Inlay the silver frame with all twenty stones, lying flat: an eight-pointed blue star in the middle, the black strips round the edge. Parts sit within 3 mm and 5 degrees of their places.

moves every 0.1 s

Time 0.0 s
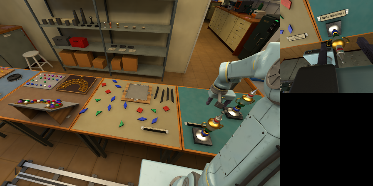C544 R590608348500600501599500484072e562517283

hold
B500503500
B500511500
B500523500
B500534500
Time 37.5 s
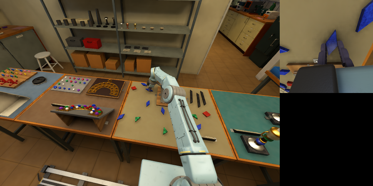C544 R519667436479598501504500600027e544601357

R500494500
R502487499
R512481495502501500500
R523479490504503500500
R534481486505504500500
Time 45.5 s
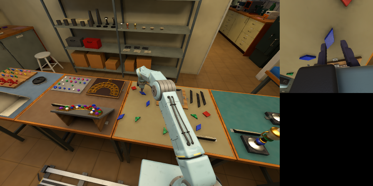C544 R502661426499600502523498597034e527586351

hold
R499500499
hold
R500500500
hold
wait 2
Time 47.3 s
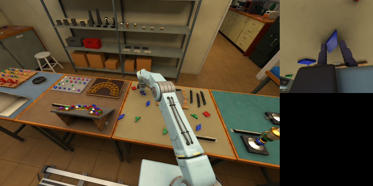C544 R503667425500600500523500597027e527589352

hold
hold
hold
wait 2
R500494500
R502488499500499500500
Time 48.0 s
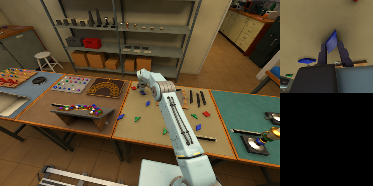C544 R503666425500600500523500597027e527589352

R512481497501495500500
R522480495502491501500
R532481494503487502500
R537487492503484502500
R540493491503483502500
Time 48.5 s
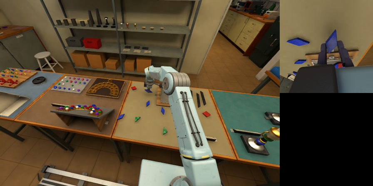C544 R516657422497600504504496600027e538574349

R539496490503483502500
R539498491504483501500
R539499491504483501500
R539500491504484501500
R539500491504484501500
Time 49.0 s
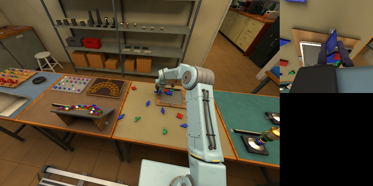C544 R540656417493599511470488595027e557564344

R538500491504484500500
R538501491504484500500
R534502492504485500500
R529502494504488500500
R521502496503491500500
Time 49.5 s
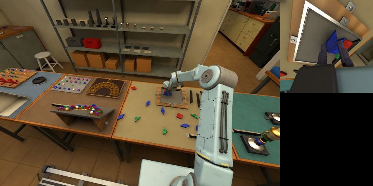C544 R558657413490598516446481582027e574561340

R513502497501494500500
R506502498
hold
hold
hold
R500500500501500500500
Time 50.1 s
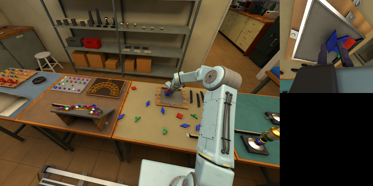C544 R560658412489598516443481580027e577562339

hold
hold
hold
R499503501
R499506501499500500500
R500508501
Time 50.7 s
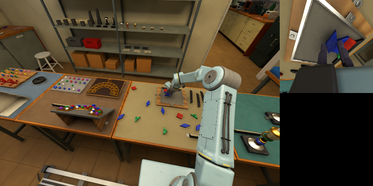C544 R560659413489598516443481580027e577562339

R501507500
R500506501
R500504502
R500503501
R500503500500500500510
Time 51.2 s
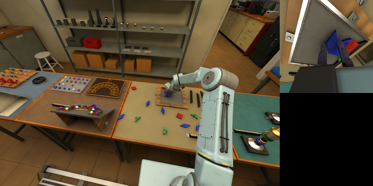C544 R560662413489598516443481580027e577565340

R500502500500500500505
hold
hold
hold
hold
R499493500
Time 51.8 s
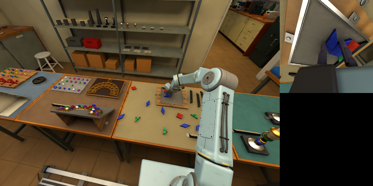C544 R560662413489598516443481580032e577565341

R496487498
R483488491499501499503
R468493483498502499500
R456496478498503499500
R453498475498503499500
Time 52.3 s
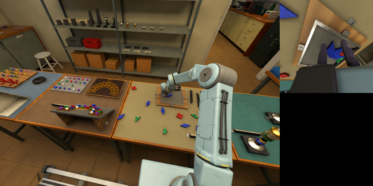C544 R548657407490599514445483582035e569557338

R451499474497503499500
R450499474497503498500
R451500474497504498500
R450500474497504499500
R451500475497503499500
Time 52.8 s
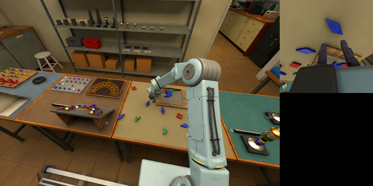C544 R521657392494599509450489586035e550550335

R451500475498503499500
R450500473497503498500
R451499474497503498500
R451500475498503499500
R451500474498503499500
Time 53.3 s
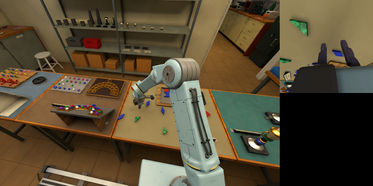C544 R497657379496600505454494589035e530548331

R451500474497503498500
R451501475497503498500
R456504477498503499500
R462507480499503499500
R474509486499502499500
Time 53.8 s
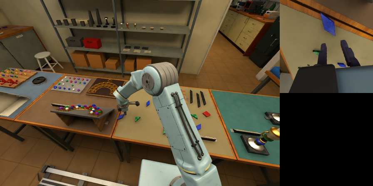C544 R470659365500600501460499592035e512551326

R485510492499501500500
R494506497
hold
hold
hold
hold
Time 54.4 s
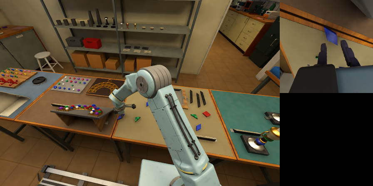C544 R465661363500600500461499592035e509553326

R500506500
R500511500500499500500
R500513501
R500510501
R499507501
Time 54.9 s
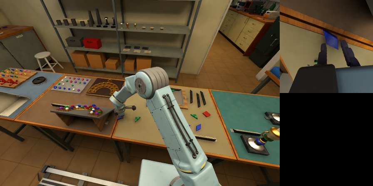C544 R465667363500600500460500592035e508556328

R499504501
hold
hold
R500500500500500500465
hold
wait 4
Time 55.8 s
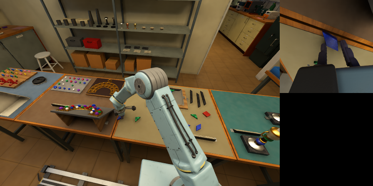C544 R465667363500600500460500592030e507557329

hold
hold
hold
hold
R500493500
